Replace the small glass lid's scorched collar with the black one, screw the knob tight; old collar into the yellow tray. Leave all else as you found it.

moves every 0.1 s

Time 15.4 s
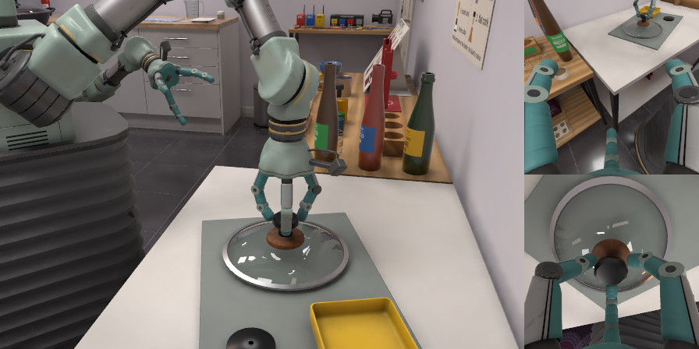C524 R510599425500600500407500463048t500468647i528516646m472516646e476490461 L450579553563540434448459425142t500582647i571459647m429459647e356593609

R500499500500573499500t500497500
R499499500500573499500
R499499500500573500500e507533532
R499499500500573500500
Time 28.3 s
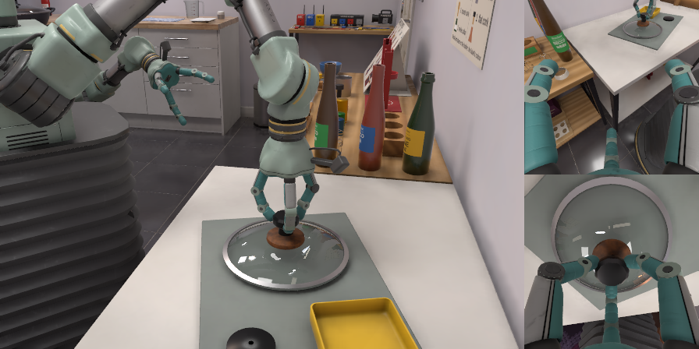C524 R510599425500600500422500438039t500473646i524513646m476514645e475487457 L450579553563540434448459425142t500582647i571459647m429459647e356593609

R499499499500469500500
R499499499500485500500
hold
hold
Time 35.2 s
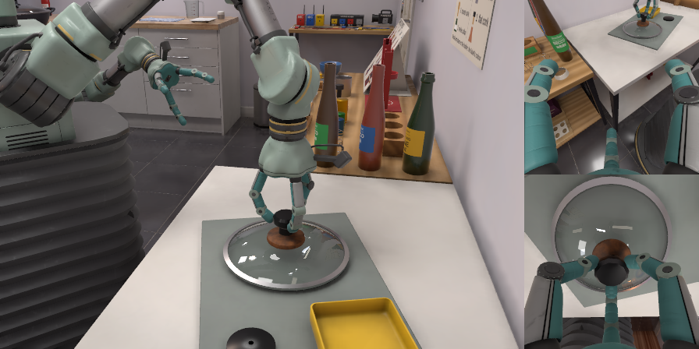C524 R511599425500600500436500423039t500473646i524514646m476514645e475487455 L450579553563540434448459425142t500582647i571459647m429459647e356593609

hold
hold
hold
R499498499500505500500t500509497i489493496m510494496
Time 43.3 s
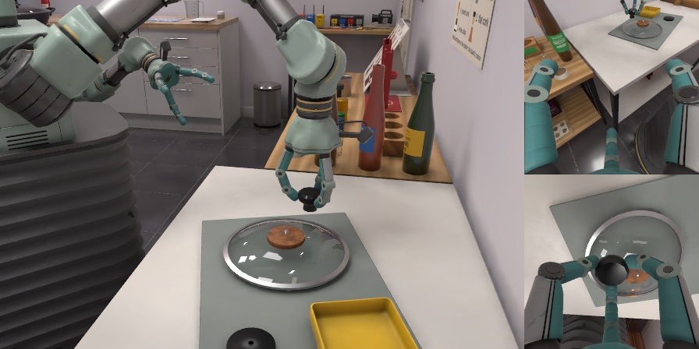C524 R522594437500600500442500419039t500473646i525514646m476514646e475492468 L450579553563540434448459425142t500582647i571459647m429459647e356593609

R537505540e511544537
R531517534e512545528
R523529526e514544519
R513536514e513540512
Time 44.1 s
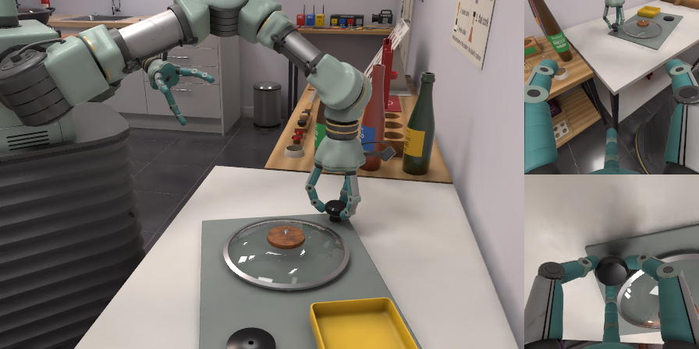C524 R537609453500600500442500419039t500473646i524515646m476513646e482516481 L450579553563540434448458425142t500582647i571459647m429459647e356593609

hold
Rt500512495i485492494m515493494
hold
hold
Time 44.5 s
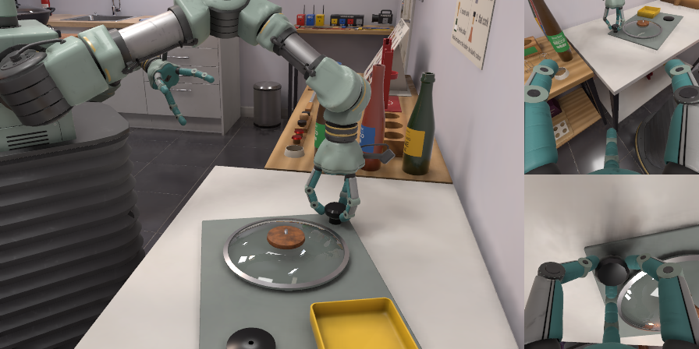C524 R537610453500600500442500419039t500473646i524515646m476513646e482516481 L450579553563540434448459425142t500582647i571459647m429459647e356593609

Rt500506498i492496497m508496497
Rt500499500i499500500m500499500
Rt500498500i501501500m499500500
Rt500497500i502501500m498501500
Rt500497500i503502500m497502500
Rt500495500i504502500m496503500
R499499499
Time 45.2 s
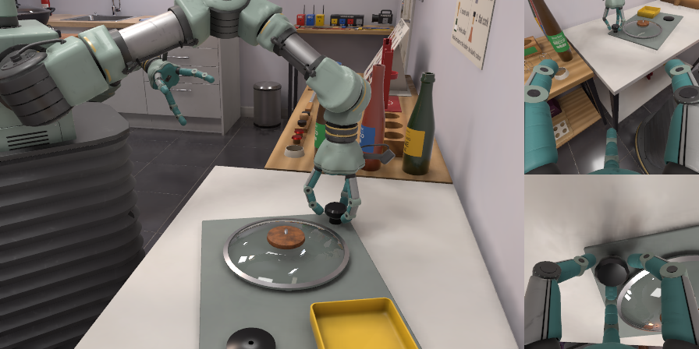C524 R537610453500600500442500419050t500467646i528517646m471516646e482516481 L450579553563540434448458425142t500582647i571459647m429459647e356593609

Ri503501500
hold
Rt500499501
hold
Rm499501500
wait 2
R499490499t500492500i507504501m493504501
R498480498t500489500i510505501m491506501
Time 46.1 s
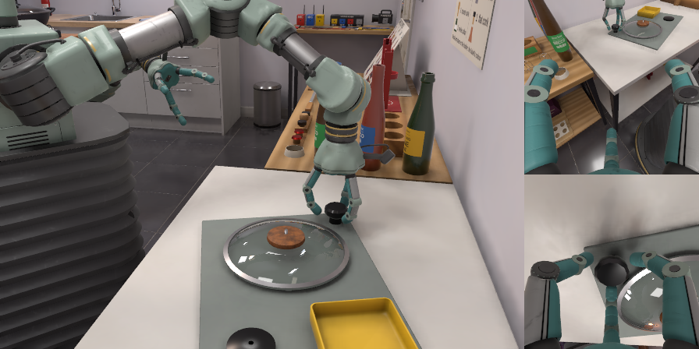C524 R537610453500600500442500419055t500464647i531518646m469518646e482516481 L450579553563540434448458425142t500582647i571459647m429459647e356593609

R492466491500501500500m492505500
R483461483500502500500
R471466470500503500500
R461477460500504500500
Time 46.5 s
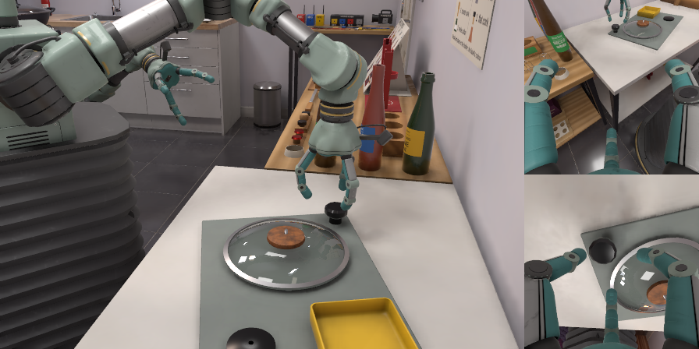C524 R533598449501600500440500420076t500454647i540523647m460523647e478506480 L450579553563540434448458425142t500582647i571459647m429459647e356593609

R455486453500504500500
R454491451500504501500
R457498454500504501500
R462507460500504501500
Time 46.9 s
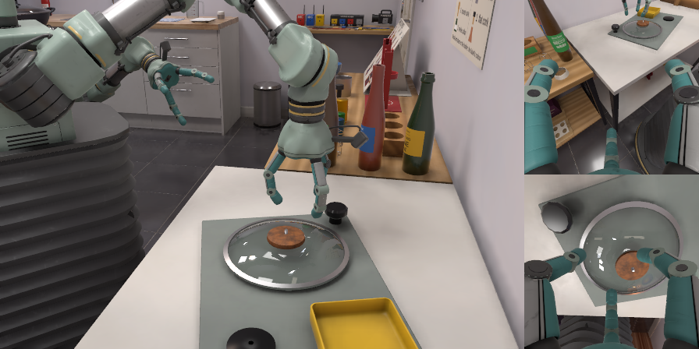C524 R517594432500600500436500423076t500454647i540523647m460523646e476496473 L450579553563540434448458425142t500582647i571459647m429459647e356593609

R474516473
R487520486500502500500
R496516496
hold
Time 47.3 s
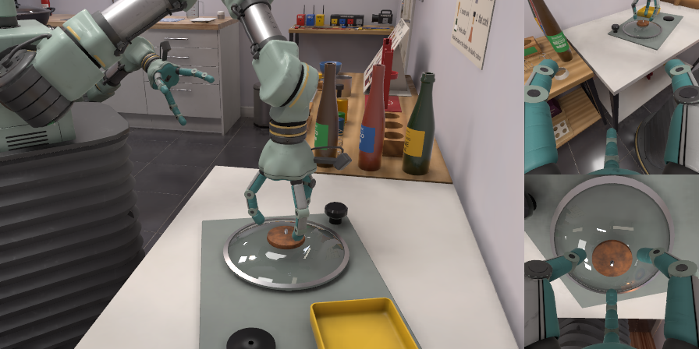C524 R511601425500600501434501425076t500454647i540523647m460523646e478496468 L450579553563540434448459425142t500582647i571459647m429459647e356593609

hold
hold
hold
hold
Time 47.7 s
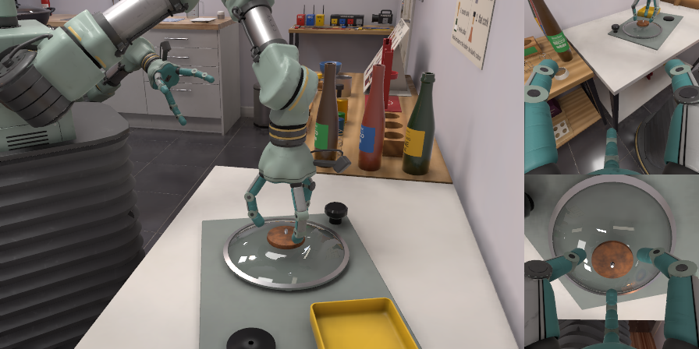C524 R511601426500600500434500425076t500454647i540523647m460523646e478496468 L450579553563540434448459425142t500582647i571459647m429459647e356593609

hold
R500498500
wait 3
R499504499
R499509498499500500500
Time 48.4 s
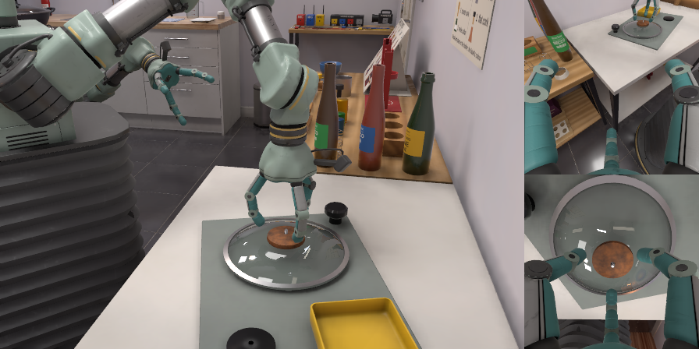C524 R511601426500600500434500425076t500454647i540523647m460523646e478496468 L450579553563540434448459425142t500582647i571459647m429459647e356593609

R498514498
R499514499
R499511499
R499507499
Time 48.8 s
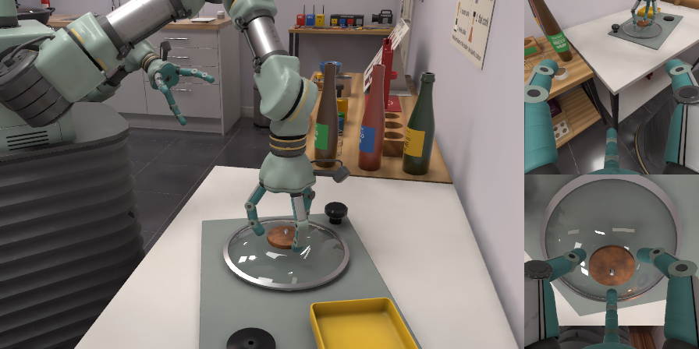C524 R511606425500600499434500425076t500454647i540523647m460523646e480500468 L450579553563540434448458425142t500582647i571459647m429459647e356593609

R499503499
hold
hold
hold
Rt500505500i496498500m503498501
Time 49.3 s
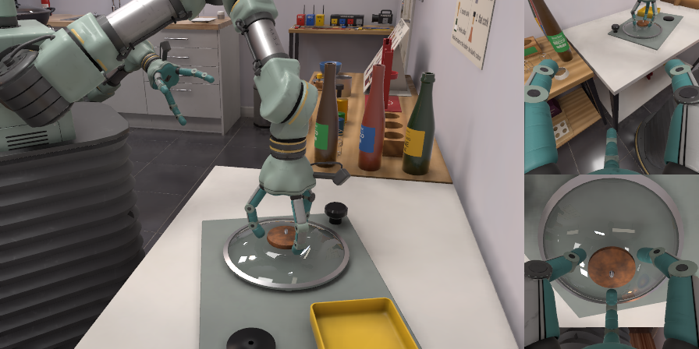C524 R511607425500600499434499425076t500454647i540523647m460523646e481500468 L450579553563540434448459425142t500582647i571459647m429459647e356593609

Rt500512500i489494500m510494501
hold
Rt500503499i495498499m506497499
Rt500504498i494497498m507496498
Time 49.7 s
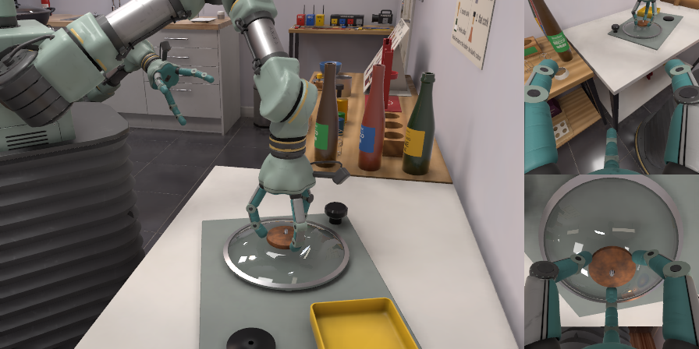C524 R511606425500600499434499425062t500462647i534519647m465520647e481500468 L450579553563540434448459425142t500582647i571459647m429459647e356593609

Rt500506498i493496498m507496498
Rt500506499
Ri494496499m506497500
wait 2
R499497499
R499490499
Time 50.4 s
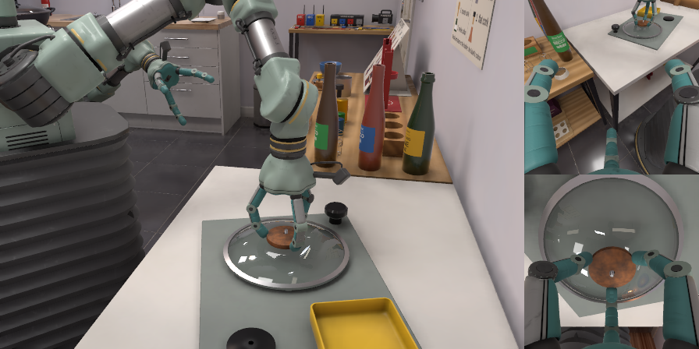C524 R511606425500600499434499425060t500463646i533519646m466520646e481500468 L450579553563540434448458425142t500582647i571459647m429459647e356593609

R500477497500499500500
R502466492500498500500
R509467477500496500500
R517476459500494500500i495495499
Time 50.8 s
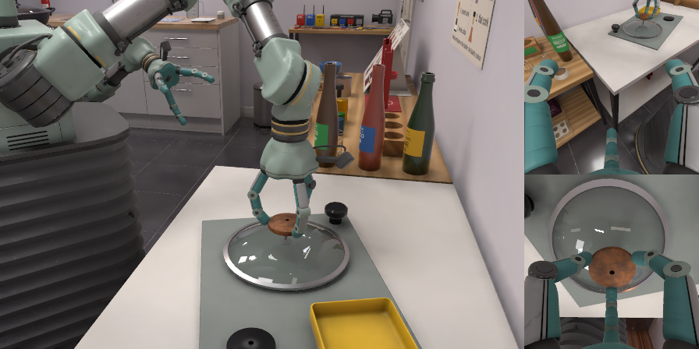C524 R512597423500600499436499423060t500463646i533519647m466519647e478495466 L450579553563540434448458425142t500582647i571459647m429459647e356593609

R524490444500492500500
R528500438501491500500
R528506436500490500500
R527507436500490499500
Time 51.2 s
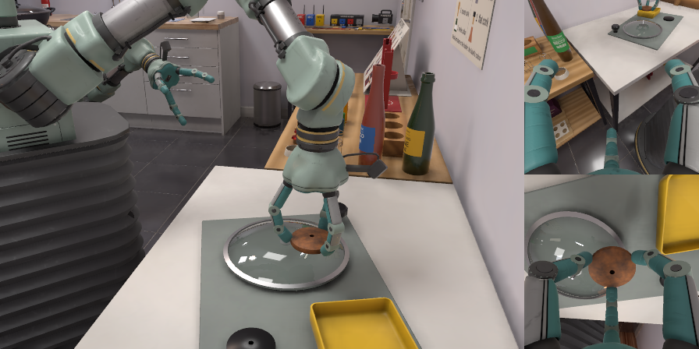C524 R521596403499600500444500417060t500463646i534518647m467520647e484497448 L450579553563540434448459425142t500582647i571459647m429459647e356593609

R527507437500491499500
R526506437500491499500
R526507439500491500500
R524507443499492499500
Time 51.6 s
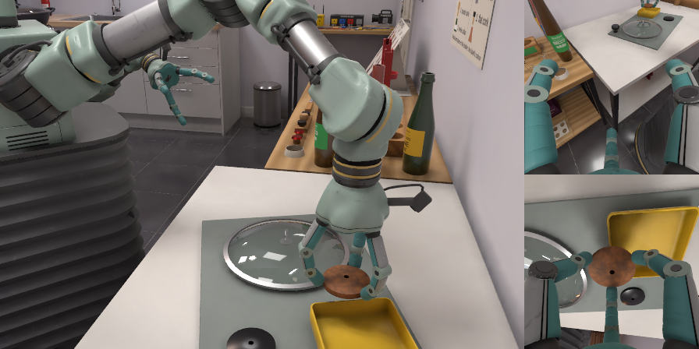C524 R530599383500600500453500412060t500463646i534518647m467520647e489507426 L450579553563540434448459425142t500582647i571459647m429459647e356593609

R519509456500493499500m504496498
R513509470500495499500
R506506486
R502502495499499499500
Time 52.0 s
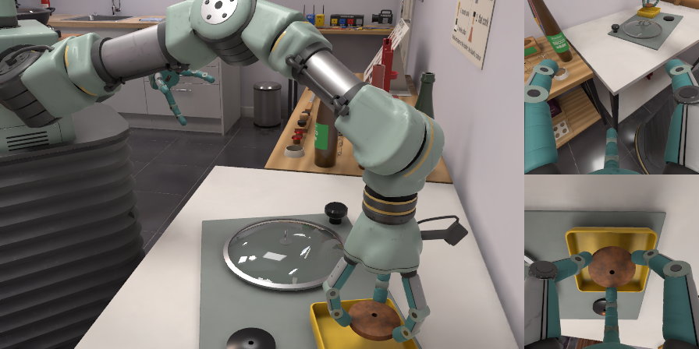C524 R537603368500600501460500408060t500463646i534518647m466519646e490517413 L450579553563540434448459425142t500582647i571459647m429459647e356593609

hold
hold
hold
hold
hold
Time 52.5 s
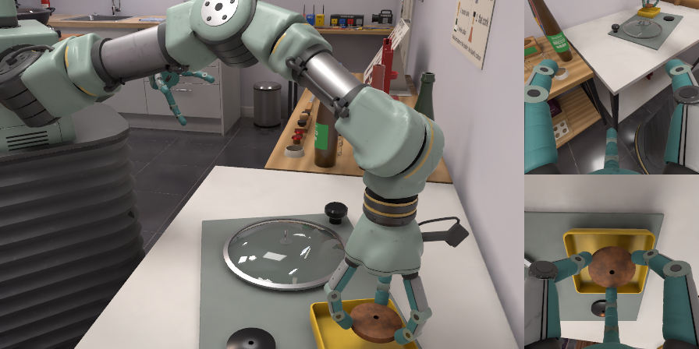C524 R537603368500600500460500408060t500463646i534518647m466519646e490517414 L450579553563540434448459425142t500582647i571459647m429459647e356593609

R498498501
hold
hold
hold
R499503502
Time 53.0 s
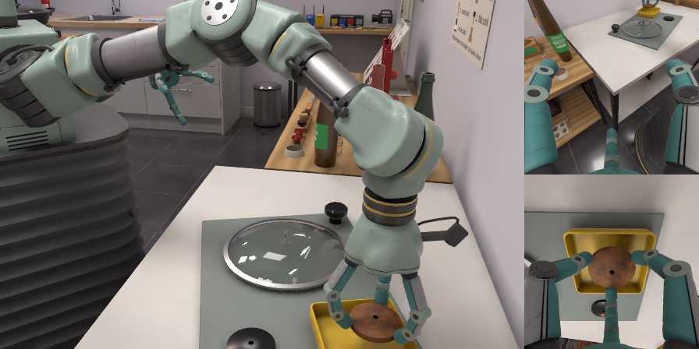C524 R537603368500600500460500408060t500463646i534518647m466519646e490517414 L450579553563540434448459425142t500582647i571459647m429459647e356593609

R499508503
R499514504
R500517503
R499517502
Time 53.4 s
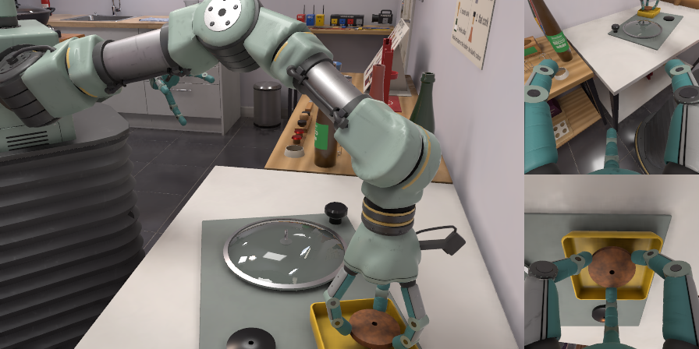C524 R537607369500600500460500408060t500463646i534518647m466519646e491520414 L450579553563540434448459425142t500582647i571459647m429459647e356593609

R499515501
R499511501m503497500
R499507500
hold
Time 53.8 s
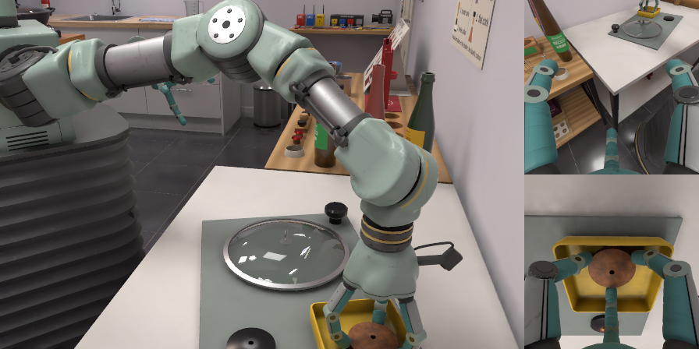C524 R537612369500600500460500408060t500463646i533518647m466519646e492523414 L450579553563540434448459425142t500582647i571459647m429459647e356593609

hold
R498499501
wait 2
R499498500t500504500i496496499
R499495500t500501500i499499500m501499500
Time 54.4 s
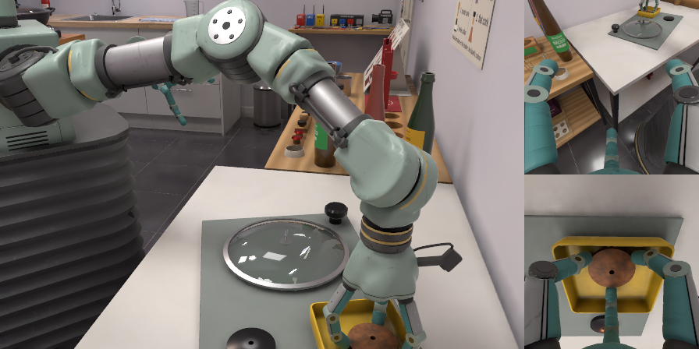C524 R537613369500600500460500408061t500462647i533518647m466519647e492523414 L450579553563540434448459425142t500582647i571459647m429459647e356593609

R499487500t500499500i501500500m499500500
R496476500500501500500t500498500i502501500m498501500
R487464501500507500500t500497500i503502500m497502500
R474459501500515500500t500495500i505503500m495503500
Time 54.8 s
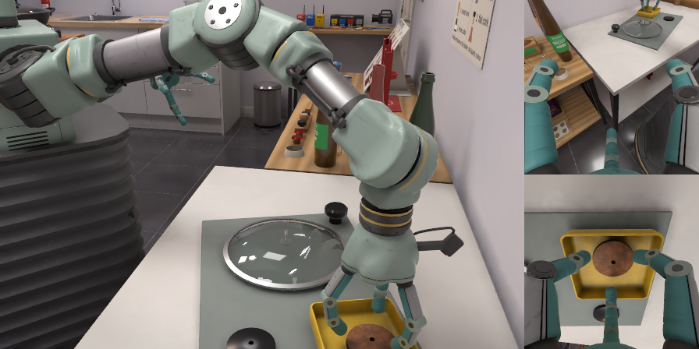C524 R535605369500600500456500410066t500459647i536520647m463520647e491518415 L450579553563540434448459425142t500582647i571459647m429459647e356593609

R455469501500523500500t500494500i505504500m496503500
R440484500500527500500t500495500
R431497499500528500500
R430502499500528500500m499501500
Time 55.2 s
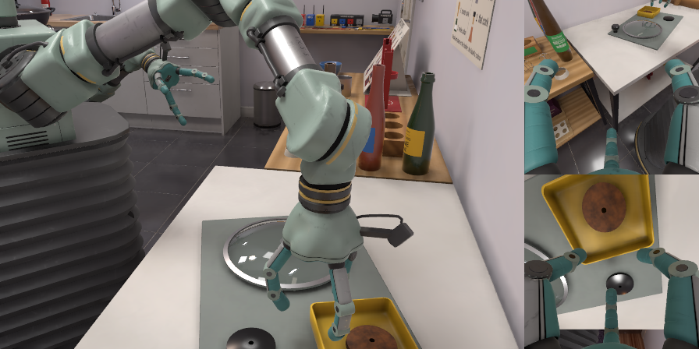C524 R515599369501600500430500428076t500454647i540523647m460522647e486504420 L450579553563540434448459425142t500582647i571459647m429459647e356593609

R434509500500527500500
R441516500500526501500
R460522500500520501500
R479524500500514501500
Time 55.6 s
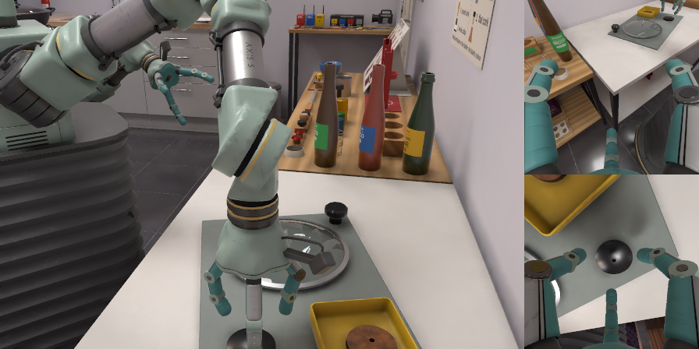C524 R498604369500600500414500450076t500454647i540523647m460523647e484500420 L450579553563540434448459425142t500582647i571459647m429459647e356593609

R493517500500508500500
hold
R499500501500501500500
hold
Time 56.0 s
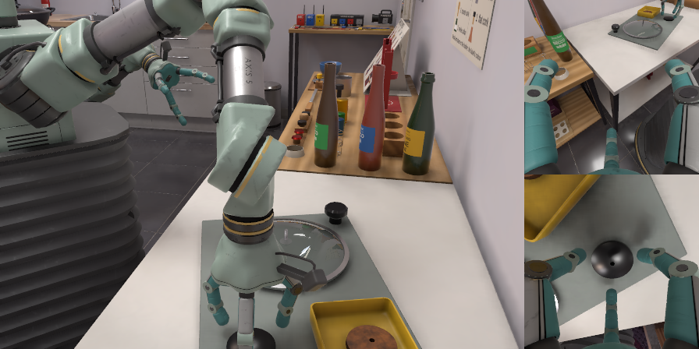C524 R496609369500600500410500456076t500454647i540523647m460523647e485502419 L450579553563540434448459425142t500582647i571459647m429459647e356593609

hold
hold
hold
R499503499e504506501
R499507498e505509499
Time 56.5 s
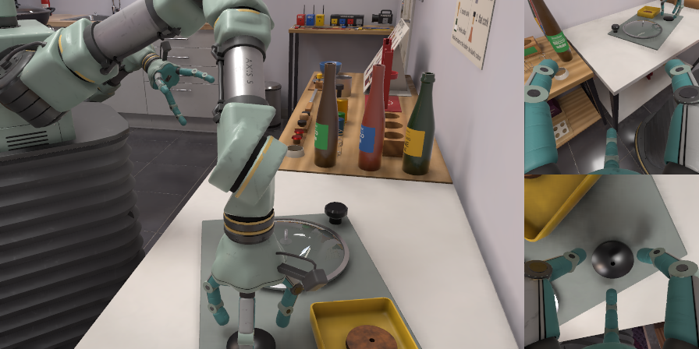C524 R496609369500600500410500456076t500454647i540523647m460523647e486503419 L450579553563540434448459425142t500582647i571459647m429459647e356593609

R499511498
R499512499
R499510500
R499506500
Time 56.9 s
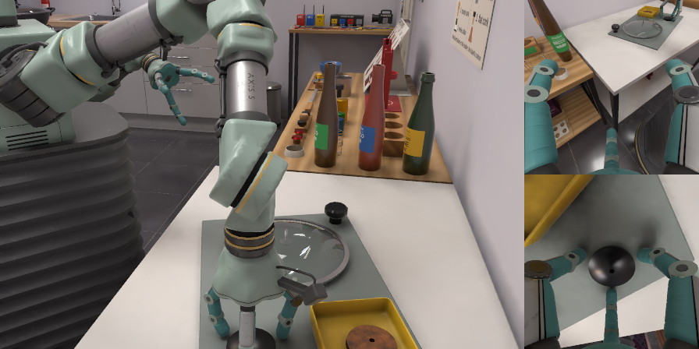C524 R496614368500600500410500456076t500454647i540523647m460523647e487506418 L450579553563540434448459425142t500582647i571459647m429459647e356593609

R499502500
hold
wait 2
Rt500509500i493496500m507496500
Rt500512500i490494500m511494500
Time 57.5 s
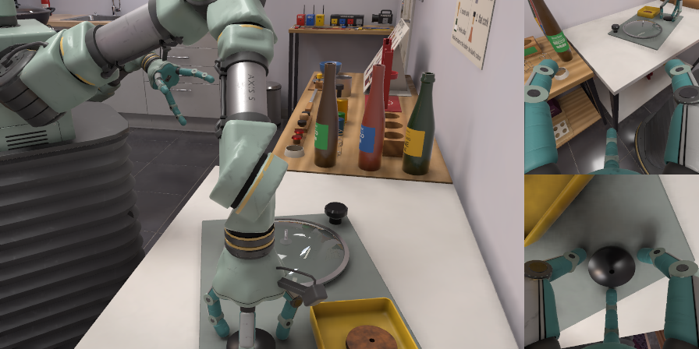C524 R496614368500600500410500456075t500455647i540523647m460523646e487506418 L450579553563540434448459425142t500582647i571459647m429459647e356593609

Ri490494500
Rt500504499i495497499m505497499
Rt500504498i495497498m505497498
Rt500506498i493496498m507496498
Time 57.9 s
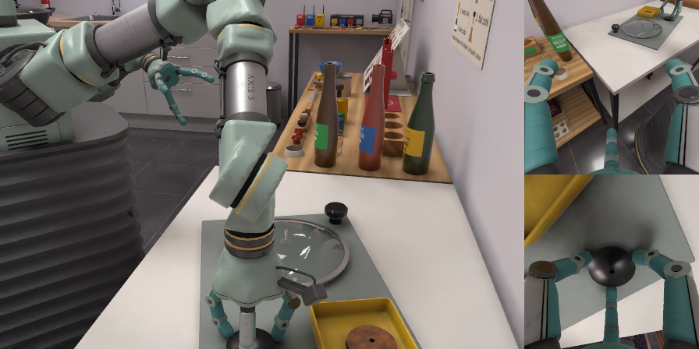C524 R496614368500600500410500456062t500462647i534519647m466519646e487506418 L450579553563540434448459425142t500582647i571459647m429459647e356593609

Rm506497499
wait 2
R499495500
R499489500
R499477501
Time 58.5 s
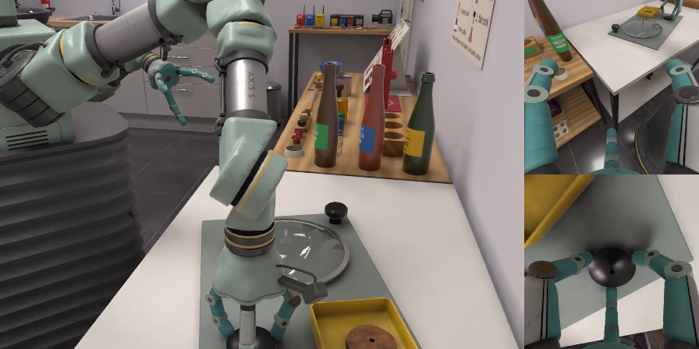C524 R496613368500600500410500456060t500463646i533519646m466519646e487506418 L450579553563540434448459425142t500582647i571459647m429459647e356593609

R500467505500499500500
R503462519500497500500
R507464535500495500500
R512475551500494500500
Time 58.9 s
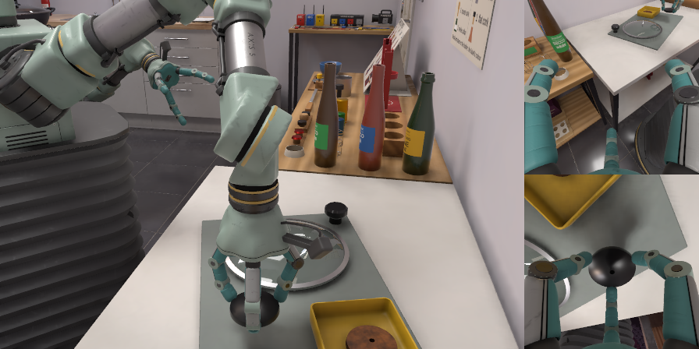C524 R498602373500600500412500453060t500463646i533519646m466519646e484498426 L450579553563540434448459425142t500582647i571459647m429459647e356593609

R514486560500494500500
R515494564500494500500
R516496565500494500500
R516496564501494500500
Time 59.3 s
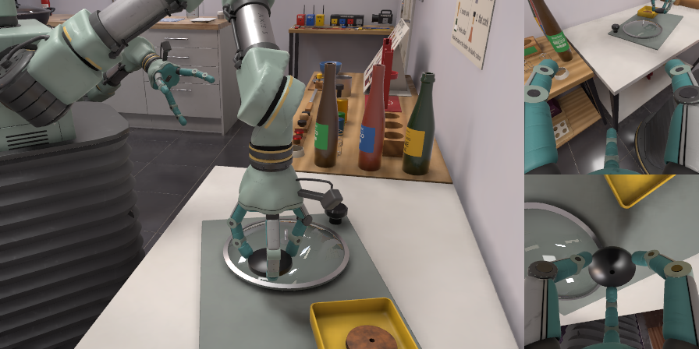C524 R504598398500600499416500446060t500463646i533519646m466519646e483494445 L450579553563540434448458425142t500582647i571459647m429459647e356593609

R515496564501494500500
R514496562501494500500
R513497558500495500500
R511502546500496500500
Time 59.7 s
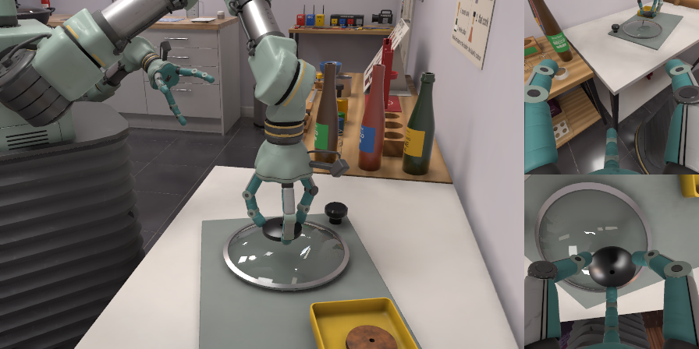C524 R509597419500600499420499440060t500463646i533519646m466519646e479495464 L450579553563540434448459425142t500582647i571459647m429459647e356593609

R507506531500497500500
R503505515
R501502505
hold
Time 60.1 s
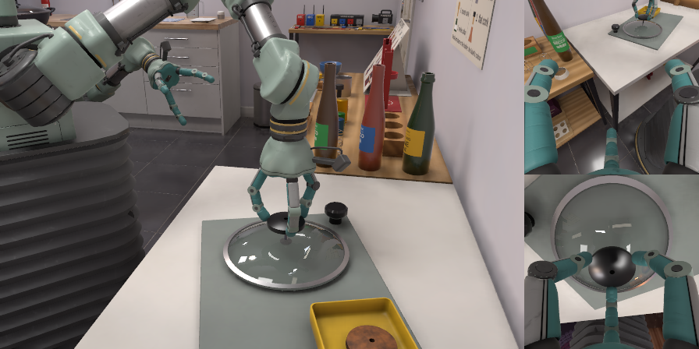C524 R511599426500600499421499438060t500463646i533519646m466519646e478497470 L450579553563540434448459425142t500582647i571459647m429459647e356593609

hold
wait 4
R500499498
hold
hold
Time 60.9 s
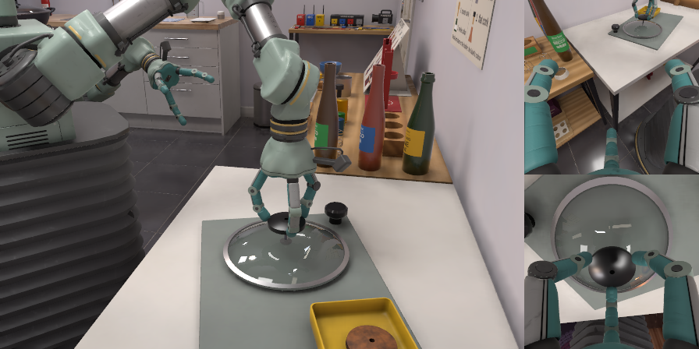C524 R511599425500600500421500438060t500463646i533519646m466519646e478497470 L450579553563540434448459425142t500582647i571459647m429459647e356593609

hold
R499500500
R499502500
R499504500
R499505499
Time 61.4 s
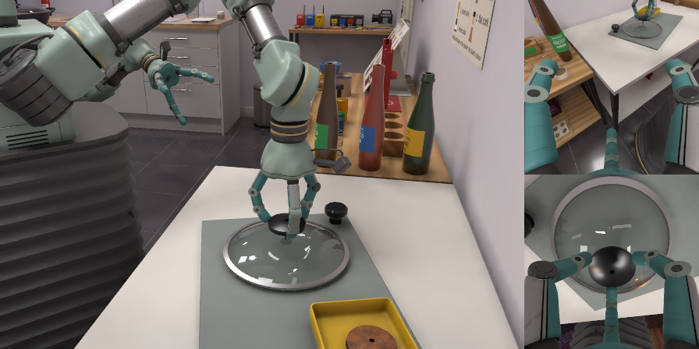C524 R511600425500600500421500439060t500463646i533519646m466519646e478498470 L450579553563540434448459425142t500582647i571459647m429459647e356593609

R499507499
R499508499
R499509499
R499510500
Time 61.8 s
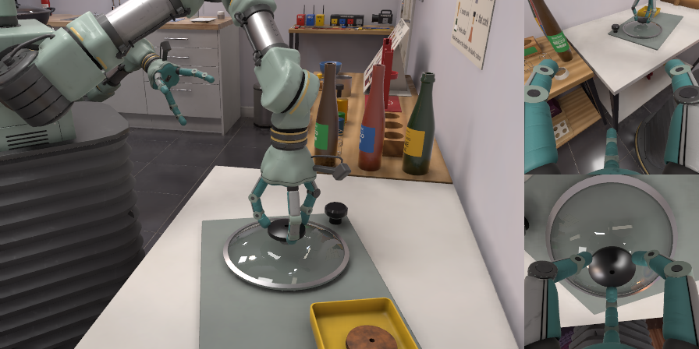C524 R511603425500600500421500438060t500463646i533519646m466519646e480499470 L450579553563540434448459425142t500582647i571459647m429459647e356593609

R499510500
R499508500
hold
hold
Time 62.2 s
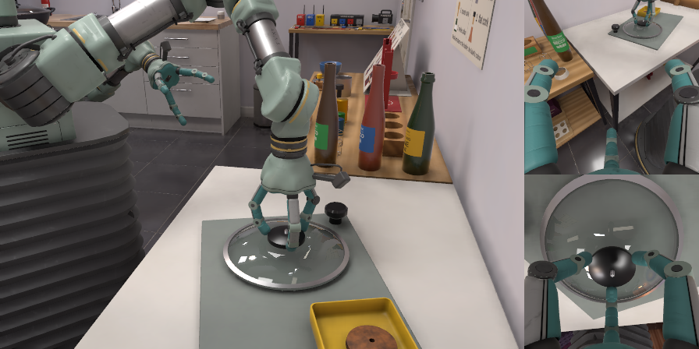C524 R511606425500600500421499439060t500463646i533519646m466519646e481501469 L450579553563540434448458425142t500582647i571459647m429459647e356593609

R499499499
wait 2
R499498500t500502500i497498500m503498500
R499496500t500501500i499500500m500500501
R499489500t500499500i501501500m499501500
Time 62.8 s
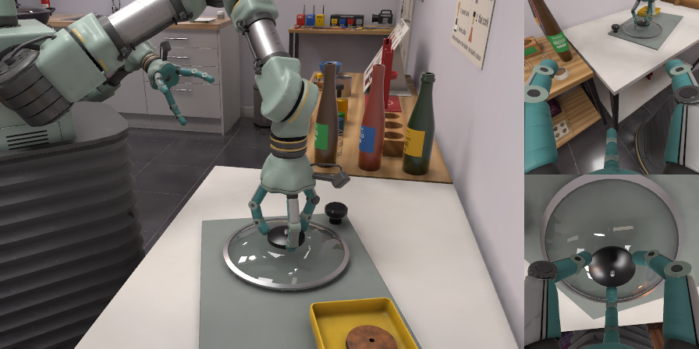C524 R511606425500600500421500439062t500462647i534520647m466520647e481501469 L450579553563540434448458425142t500582647i571459647m429459647e356593609

R500481500t500497500i502501500m498501500
R506472506500498499500t500496500i504502500m497502500
R514469515500496500500t500491500i508504500m492504500
R525479528500494500500t500485500i512507500m487507500
